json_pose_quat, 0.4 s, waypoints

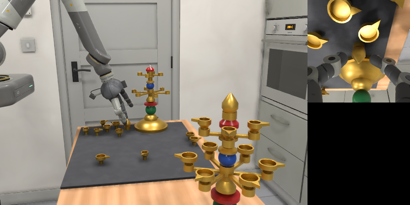R 537 132 65, 34 -1 -94, 2 100 0, 39, tips 0 -32 176, 30 124 157, 0 30 178, -30 125 157. Base. Camera 616 -1077 438, 4 97 -25, 100 -5 -2
{"arm": {"position": [0.537, 0.132, 0.065], "rotation": [0.175, 0.011, 0.984, -0.003], "gripper": 0.039, "thumb": [0.000, -0.032, 0.176], "index": [0.030, 0.124, 0.157], "middle": [0.000, 0.030, 0.178], "ring": [-0.030, 0.125, 0.157]}, "base": [0.000, 0.000, 0.000]}

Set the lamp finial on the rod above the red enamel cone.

{"arm": {"position": [0.546, 0.133, 0.041], "rotation": [0.175, 0.010, 0.984, -0.003], "gripper": 0.025, "thumb": [0.000, -0.025, 0.176], "middle": [0.000, 0.022, 0.178]}}
